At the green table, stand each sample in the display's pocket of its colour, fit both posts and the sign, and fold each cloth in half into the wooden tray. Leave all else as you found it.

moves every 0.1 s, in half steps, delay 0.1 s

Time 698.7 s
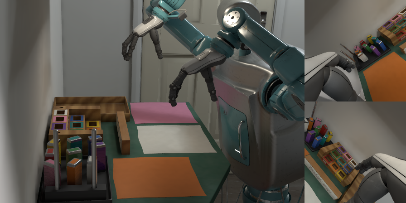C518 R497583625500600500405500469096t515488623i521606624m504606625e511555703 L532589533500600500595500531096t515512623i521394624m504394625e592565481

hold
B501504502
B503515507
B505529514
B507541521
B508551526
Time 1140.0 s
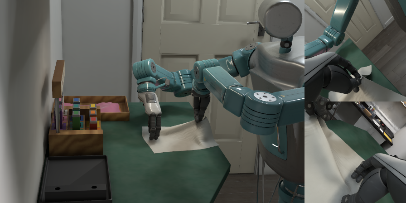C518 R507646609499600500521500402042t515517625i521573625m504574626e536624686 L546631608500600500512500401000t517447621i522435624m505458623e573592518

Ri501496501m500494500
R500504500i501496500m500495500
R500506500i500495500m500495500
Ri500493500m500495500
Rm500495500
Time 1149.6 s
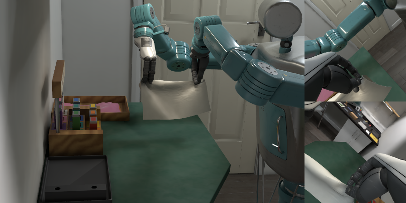C518 R502598607500600500511500401000t517535623i522548624m504544624e529594675 L543599612500600500518500402000t517447621i522435624m505458623e571574525

hold
hold
hold
hold
hold
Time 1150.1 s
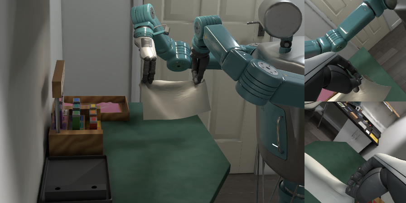C518 R502599607500600500511500401000t517535623i522548624m504544624e529594675 L543599611500600500518500402000t517447621i522435624m505458623e571574525

hold
hold
hold
R500502496 L499502497
R503510477 L503508477
R507518457e501498483 L507516457
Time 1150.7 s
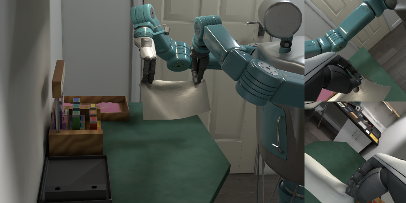C518 R502599607500600500511500401000t517535623i522548624m504544624e529594675 L543599611500600500518500402000t517447621i522435624m505458623e571574525

R508524447e501492483 L509520445
R509524445 L509520445
R509524449 L507520449
R508528451 L506520450
R506528457 L506522457e527514468
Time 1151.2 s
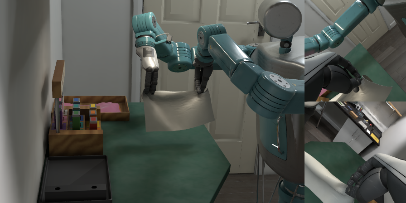C518 R504605594500600500511500401000t517535623i522548624m504544624e530594668 L545604598500600500518500402000t517447621i522435624m505458623e578580514

R505528463 L505520463e525510472
R504528471 L504520471
R502528479 L501520478
R501526487 L498518488
R502524496 L500514496
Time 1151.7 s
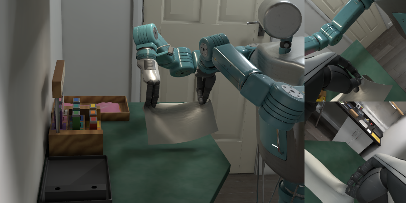C518 R505612585500600500511500401000t517535623i522549624m504544624e531597662 L546609589500600500518500402000t517447621i522435624m505458623e583584507

R500522504 L499512502
R499520513 L497512507
R497516516 L497510512
R498514521 L496510515
R499514523 L497508518
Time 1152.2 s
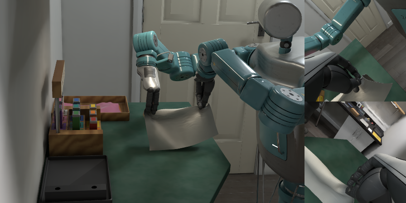C518 R505618586500600500511500401000t517535623i522549624m504544624e531601665 L546613590500600500518500402000t517447621i522435624m505458623e583585508

R499514528 L496506520
R497516532 L496506520
R497516533 L495508522
R497518533 L495508522
R497516533 L495506522
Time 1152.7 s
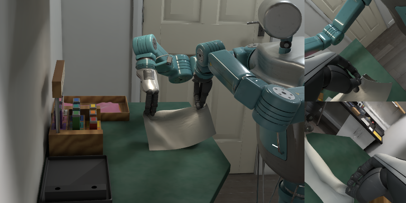C518 R504622594500600500511500401000t517535623i522549624m504544624e530606672 L544615595500600500518500402000t517447621i522435624m505458623e579586511

R497518533 L495506522
R495520531 L493506521
R496522529 L494508519
R497524527 L495508517
R499524523 L494508515
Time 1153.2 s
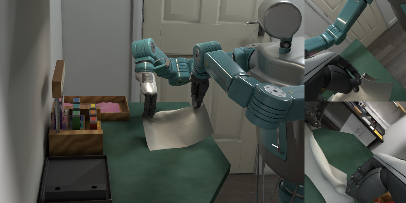C518 R503627602500600500511500401000t517535623i522549624m504544624e531611680 L543617601500600500518500402000t517447621i522435624m505458623e576586515

R498526521 L493510512
R498528514 L492510508
R500528511 L492510503e498498504
R501526507 L490510502
R500526504 L491508501
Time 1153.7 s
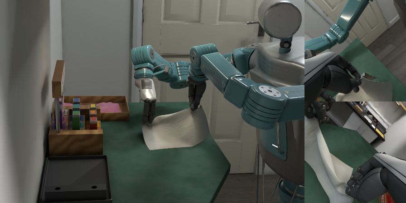C518 R503634607500600500511500401000t517535623i522549624m504544624e532615685 L541619603500600500518500402000t517447621i522435624m505458623e574587517

R498526504 L493512501
R498524504 L493510501
R501514503
hold
L500500500
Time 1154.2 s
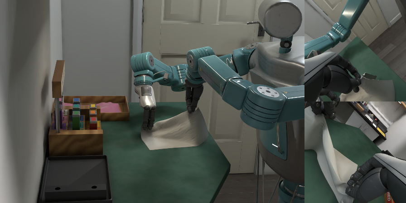C518 R503640608500600500511500401000t517535623i522549624m504544624e534618686 L539621604500600500518500402000t517447621i522435624m505458623e573588518

hold
hold
hold
hold
hold
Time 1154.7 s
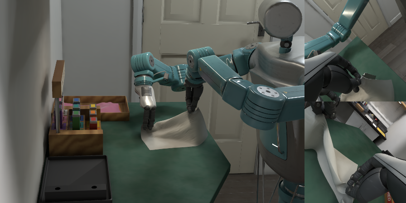C518 R503640608500600500511500401000t517535623i522549624m504544624e534618686 L539621604500600500518500402000t517447621i522435624m505458623e573588518

hold
hold
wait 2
Rt500515495
Rt500510496i499496498m500501499
Rt499498500i499510502m500516502
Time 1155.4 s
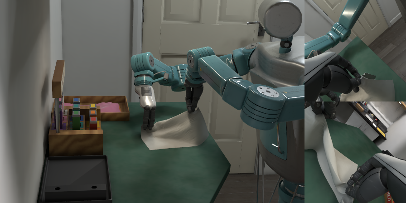C518 R503640608500600500511500401000t517535623i522549624m504544624e534618686 L539621604500600500518500402000t517447621i522435624m505458623e573588518

Rt498486501i500524502m499527502
Rt499481502i500521501m500529502
Ri500518500m501518500
hold
Rt500498500
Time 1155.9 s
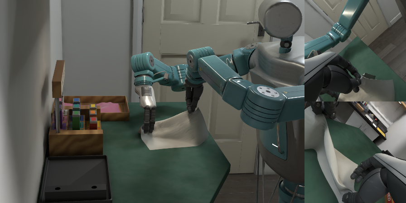C518 R503640608500600500511500401040t515519625i521573626m504575626e534618686 L539621604500600500518500402000t517447621i522435624m505458623e573588518

hold
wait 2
R500498500
R500496500
R500494500
R500492500
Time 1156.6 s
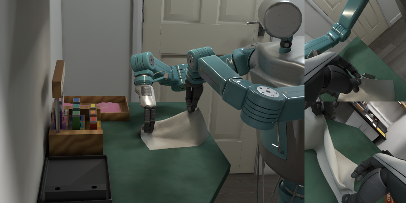C518 R503639608500600500511500401043t515518624i521576626m504576625e534618686 L539621604500600500518500402000t517447621i522435624m505458623e573588518

R500490500502500501500
R501488498504498502500
R501486498506496501500
R503488499508494501500
R503490497508494501500
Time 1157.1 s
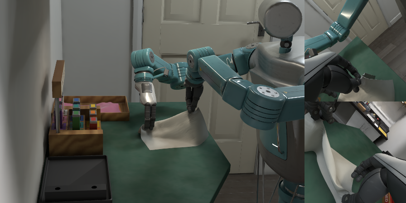C518 R503636608499600503513503401043t515518624i521576626m504576625e533616685 L539621604500600500518500402000t517447621i522435624m505458623e573588518

R503494497510494502500
R502498496510492502500
R503502497513492501500
R503506497511494500500
R503510497510494502500
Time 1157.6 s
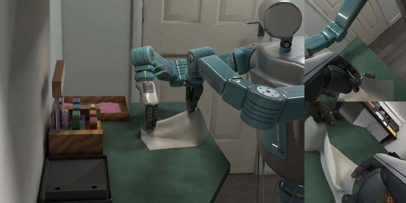C518 R504636608498599513519513403043t515518624i521576626m504576625e531612681 L539621604500600500518500402000t517447621i522435624m505458623e573588518

R503516497508494501500
R503518499508494501500
R501518498506496502500
R501518498504498502500
R501518498502498501500
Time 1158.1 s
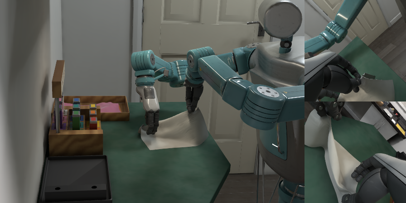C518 R504640607495598519523520405043t515518624i521576626m504576625e531612678 L539621604500600500518500402000t517447621i522435624m505458623e573588518

R500514500
R500510500
R500506500
R500504500
hold
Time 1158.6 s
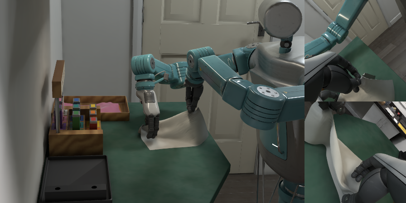C518 R504643607495598520524520405043t515518624i521576626m504576625e532613678 L539621604500600500518500402000t517447621i522435624m505458623e573588518

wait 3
R500502500
R500504500
R500504500
R500504500
R500504500
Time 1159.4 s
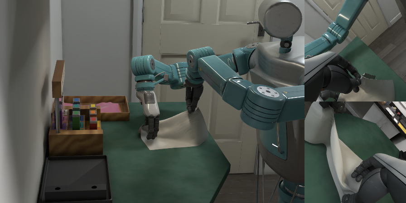C518 R504644607495598520524520405043t515518624i521576626m504576625e532614678 L539621604500600500518500402000t517447621i522435624m505458623e573588518

R500504500
R500504500
R500504500
R500504500
hold
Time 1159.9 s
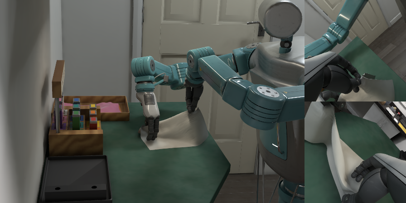C518 R504645607495598519524520405043t515518624i521575625m504576625e532614678 L539621604500600500518500402000t517447621i522435624m505458623e573588518

hold
hold
Ri500501500
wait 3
Rt498487500
Rt497491501
Rt497488501
Rt498491500
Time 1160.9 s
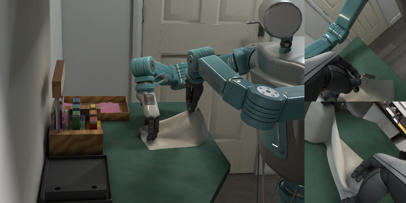C518 R504645607495598519524520405052t513509625i521575625m504576625e532614678 L539621604500600500518500402000t517447621i522435624m505458623e573588518

Rt498489499
Rt498489499
Rt499490499
Rt499490498
Rt499491497
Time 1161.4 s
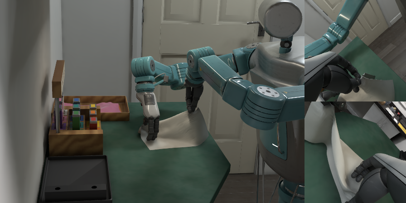C518 R504645607495598519524520405068t511493624i521575625m504576625e532614678 L539621604500600500518500402000t517447621i522435624m505458623e573588518

hold
hold
R500504500
R501504498 L501502498
R500504496 L500502496
R501504492i500502500 L501502494
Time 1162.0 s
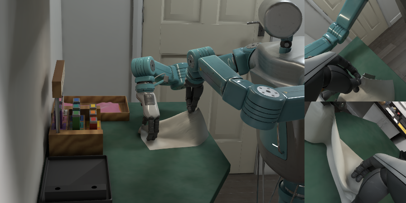C518 R504645607495598519524520405075t510485621i521575625m504575625e532614678 L539621604500600500518500402000t517447621i522435624m505458623e574588518

R501502487 L503500493
R502502486 L504502491
R503502484 L505502489
R503502482 L506504487
R504502480 L504504486
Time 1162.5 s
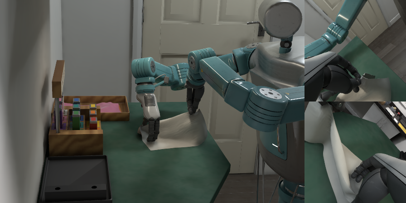C518 R505645604495598519524520405074t510485621i521574625m504574625e532614675 L540622602500600500518500402000t517447621i522435624m505458623e575588516

R503502477 L504506486
R503502477 L504506485
R503502477 L505506483
R503502477 L505508483
R504502476 L506508485
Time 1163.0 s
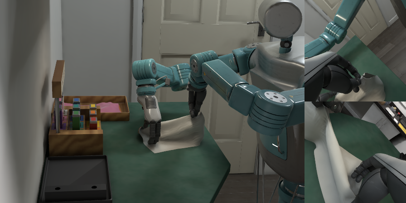C518 R506645599495598520524520405074t510485621i521574625m504574625e532613670 L541623598500600500518500402000t517447621i522435624m505458623e578590513

R505502474 L504508485
R502502475 L507508483
R502502475 L507510483
R503502477 L504510485
R503502477 L504510485
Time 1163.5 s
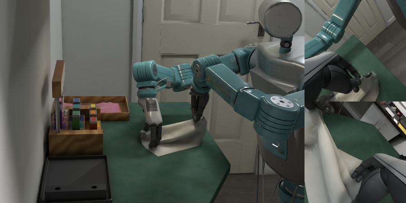C518 R506645593495598520524520405074t510485621i521574625m504574625e533612665 L543625593500600500518500402000t517447621i522435624m505458623e581592509

R502502479 L504510485
R502502479 L504508486
R502502481 L503508488
R503502482 L505508489
R503502484 L505508489
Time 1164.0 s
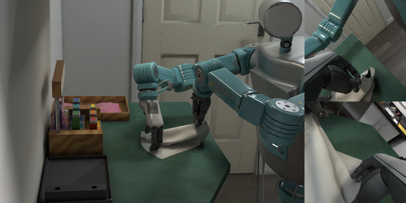C518 R507645587495598520524520405074t510485621i521574625m504574625e534611660 L544628590500600500518500402000t517447621i522435624m505458623e584593507

R502502486 L502506490
R500502489 L501504494
R501502492 L502502496
L502502496
hold
